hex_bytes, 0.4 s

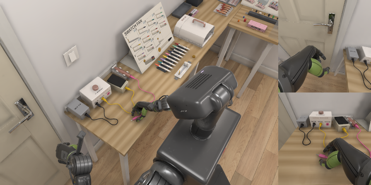R -9 1104 658, -48 80 -35, -59 0 81, 17, tips 16 25 125, 15 70 126, 6 43 74, -10 40 66, -21 39 60. L -282 934 412, 8 80 59, 99 0 -12, 17, tips 15 -24 124, 15 -70 125, 6 -43 74, -10 -40 66, -22 -39 60. Base. Camera 1119, 1 80 60, 100 -1 0

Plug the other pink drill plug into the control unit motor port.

7F180381D7FD80A7F8D0B7F57F27F38008008008008008008008008008008008008018097FB800800800D2D800800800800800800800800800800800800800800800800800800
